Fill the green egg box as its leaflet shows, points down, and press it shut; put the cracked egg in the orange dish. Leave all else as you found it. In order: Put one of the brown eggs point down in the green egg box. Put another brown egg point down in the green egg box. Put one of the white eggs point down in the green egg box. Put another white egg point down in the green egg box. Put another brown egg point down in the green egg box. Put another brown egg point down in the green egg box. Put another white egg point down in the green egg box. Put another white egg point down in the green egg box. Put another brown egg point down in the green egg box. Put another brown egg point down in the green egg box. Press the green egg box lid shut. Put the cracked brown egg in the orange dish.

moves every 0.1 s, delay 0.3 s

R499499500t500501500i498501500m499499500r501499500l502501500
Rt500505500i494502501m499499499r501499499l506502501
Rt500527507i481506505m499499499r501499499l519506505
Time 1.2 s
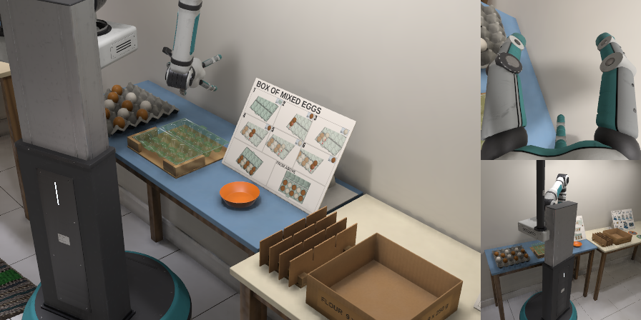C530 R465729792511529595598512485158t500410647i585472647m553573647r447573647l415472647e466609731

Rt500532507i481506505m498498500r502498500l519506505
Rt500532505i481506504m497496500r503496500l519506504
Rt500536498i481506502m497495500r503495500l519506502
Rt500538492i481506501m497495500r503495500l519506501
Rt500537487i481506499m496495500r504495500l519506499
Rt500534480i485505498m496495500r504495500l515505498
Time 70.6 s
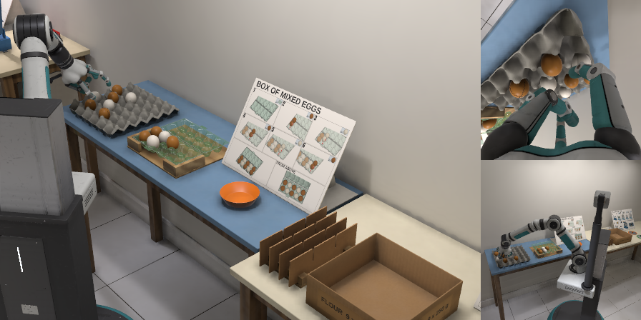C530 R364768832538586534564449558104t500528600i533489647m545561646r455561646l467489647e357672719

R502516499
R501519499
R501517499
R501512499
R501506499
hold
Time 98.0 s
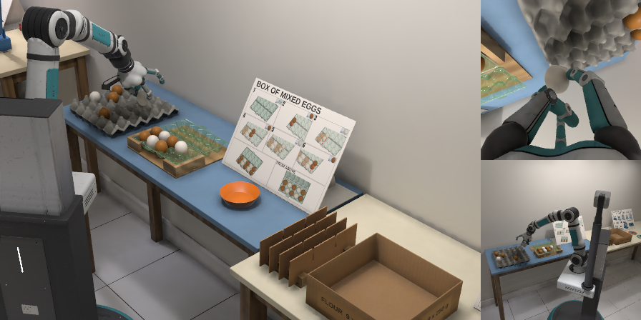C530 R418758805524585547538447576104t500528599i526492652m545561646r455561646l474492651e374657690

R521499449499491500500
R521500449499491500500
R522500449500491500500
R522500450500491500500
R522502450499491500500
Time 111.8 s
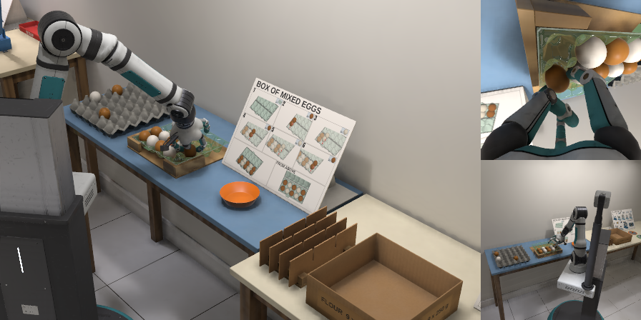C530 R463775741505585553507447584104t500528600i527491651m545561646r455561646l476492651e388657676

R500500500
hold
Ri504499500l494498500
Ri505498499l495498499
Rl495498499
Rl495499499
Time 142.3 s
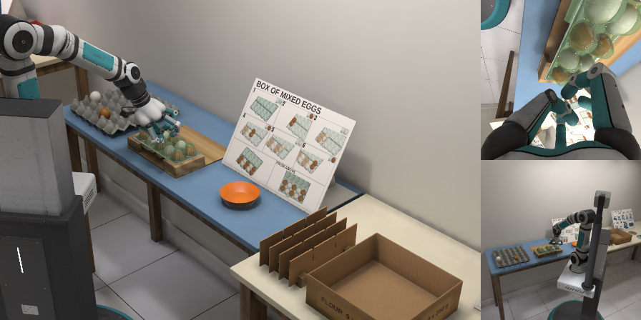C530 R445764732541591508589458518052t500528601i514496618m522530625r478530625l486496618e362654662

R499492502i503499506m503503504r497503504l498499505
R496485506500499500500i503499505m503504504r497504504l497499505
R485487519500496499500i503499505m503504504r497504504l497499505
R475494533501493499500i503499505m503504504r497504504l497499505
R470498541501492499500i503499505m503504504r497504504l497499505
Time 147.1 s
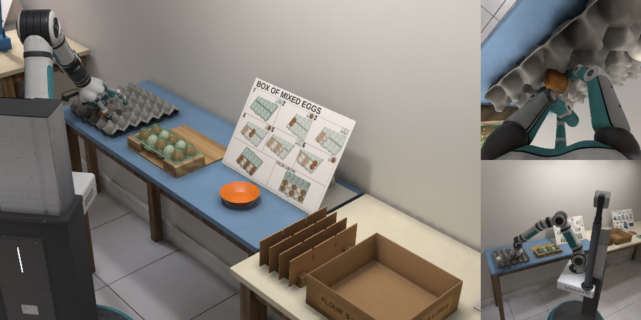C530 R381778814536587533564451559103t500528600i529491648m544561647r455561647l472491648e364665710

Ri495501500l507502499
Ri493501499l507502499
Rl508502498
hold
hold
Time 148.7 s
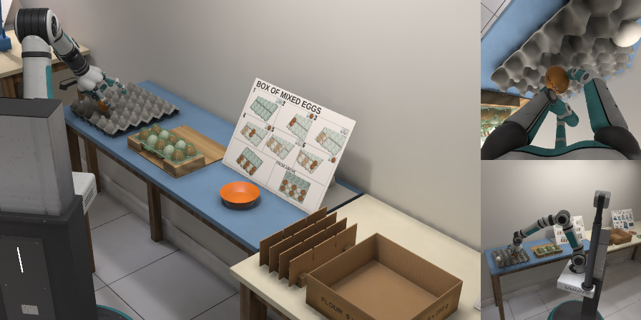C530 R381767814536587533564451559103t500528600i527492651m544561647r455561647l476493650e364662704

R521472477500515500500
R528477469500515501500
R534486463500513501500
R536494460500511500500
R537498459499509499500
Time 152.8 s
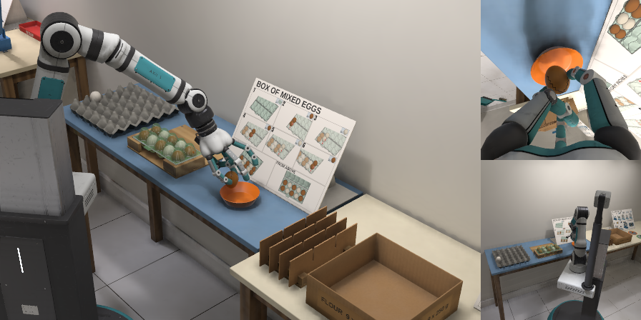C530 R499770688546588486584452474103t500528600i527492651m544561647r455561647l476493650e389657674

hold
R499508499500500501500
R500516498500500502500
R502519498501500503500
R503517499501500504500
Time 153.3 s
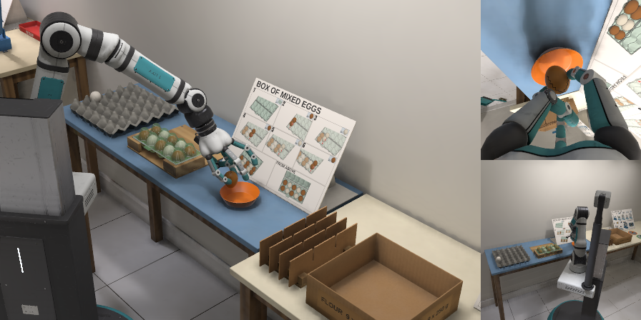C530 R498770689546588486584452474103t500528600i527492651m544561647r455561647l476493650e389657674

R506511498501500503500
R510505496501500502500
R511502495
R511502496
R511503496
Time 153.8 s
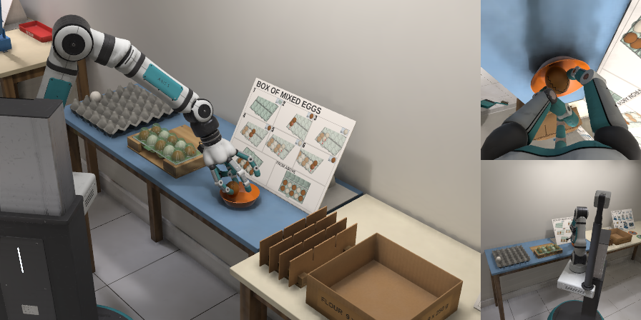C530 R501778688541590487586457474103t500528600i527492651m544561647r455561647l476493650e396660675

R511504496
R510504497
R508503497
R504502498
hold
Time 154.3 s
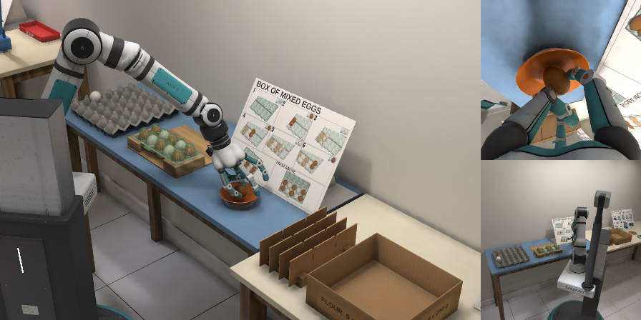C530 R507781686540591488587458473103t500528600i527492651m544561647r455561647l476494650e402662675

hold
hold
Ri504499500l494498500
Ri506498500l495498500
Ri507498500l495498499
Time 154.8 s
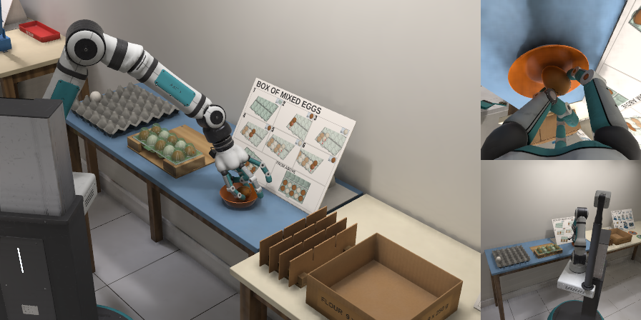C530 R509781685540591488587458473103t500528600i527492651m544561647r455561647l476494650e404663675

Ri504498500l495498499
Ri502498499l495498499
Ri502498499l496497499
Ri503498499l498498499
Ri502499499l499499498
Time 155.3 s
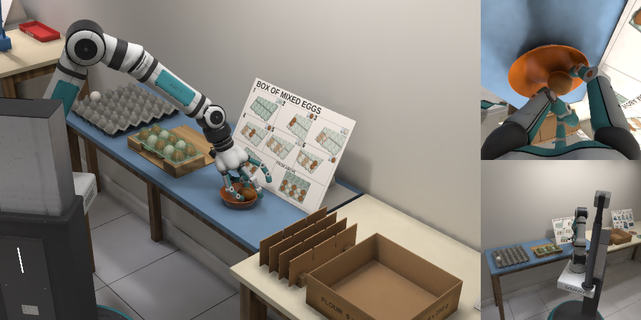C530 R509781685540591488587458473103t500528600i533490651m544561647r455561647l470492649e404663675

Ri501500498
Ri500500498
R500499500i499501498
Ri498501498
hold
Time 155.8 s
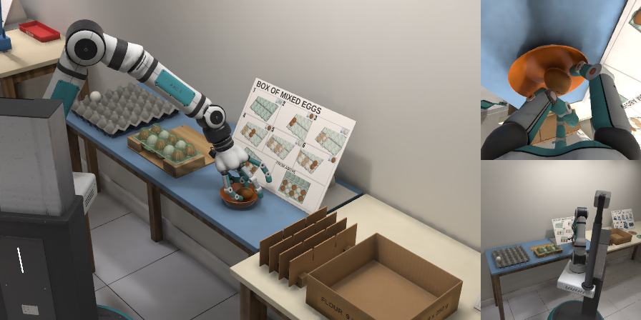C530 R509781685540591488587458473103t500528600i535488649m544561647r455561647l467490647e404663675

R499499500
R499493500
R499484500
R498471500
R497459499t500500499
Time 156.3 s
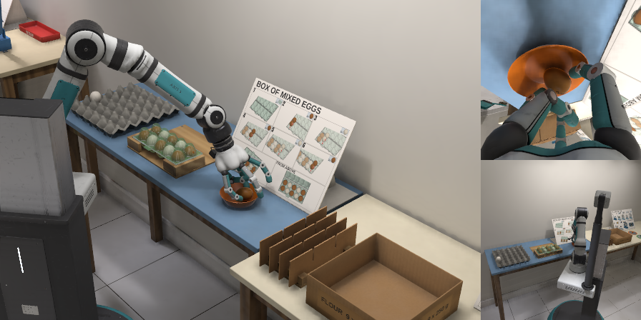C530 R509781685540591488587458473103t500528600i533490646m544561647r455561647l467490647e404663675

R489454496500500499500
R478457492499500498500
R467465488499500497500t500500501
R459473485499500497500t500500501
R458480485499500497500
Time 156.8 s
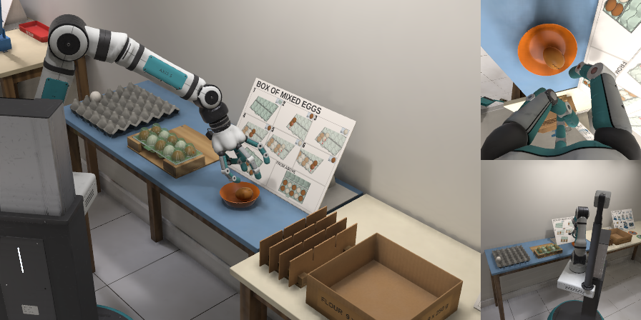C530 R506763684542590488586457474103t500528599i533490646m544561647r455561647l467490647e394659673

R461484486499500497500
R470488489499500498500
R480491492499501499500
R490496496
hold
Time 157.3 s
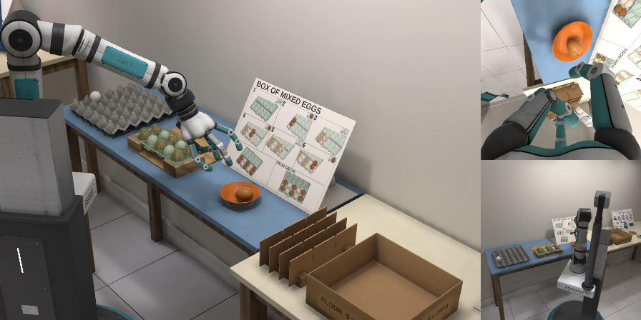C530 R485750676548587487583450475103t500528600i533490646m544561647r455561647l467490647e367654667

R500500500
hold
hold
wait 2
R501500500
hold
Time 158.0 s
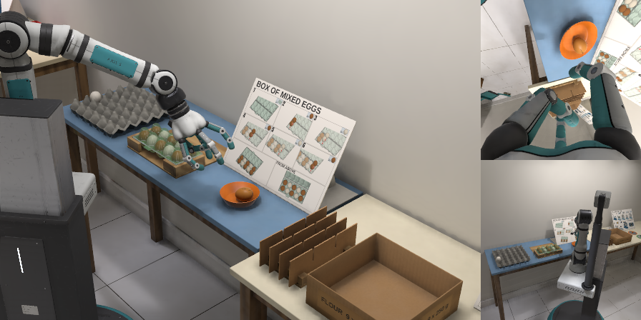C530 R482749674548587486583450474103t500528600i533490646m544561647r455561647l467490647e360654666

hold
hold
hold
hold
hold
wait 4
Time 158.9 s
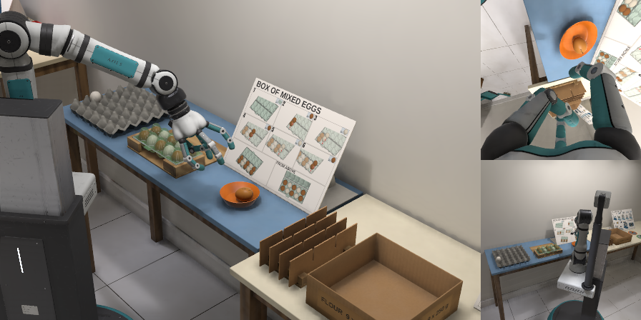C530 R482749674548587485583450474103t500528600i533490646m544561647r455561647l467490647e360654666

hold
hold
hold
hold
hold
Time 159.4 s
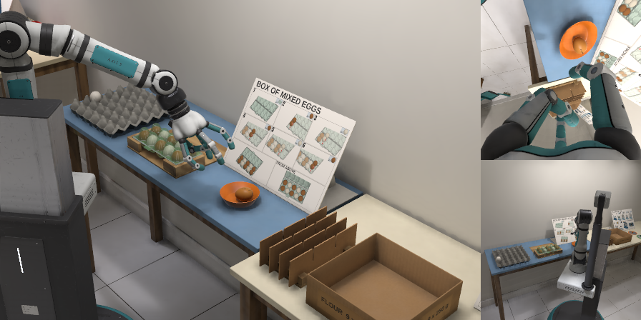C530 R482749674548587485583450474103t500528600i533490646m544561647r455561647l467490647e360654666

hold
hold
hold
hold
hold
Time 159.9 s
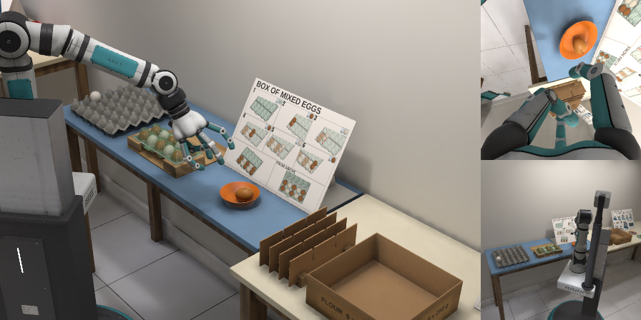C530 R482749674548587485583450474103t500528600i533490646m544561647r455561647l467490647e360654666

done
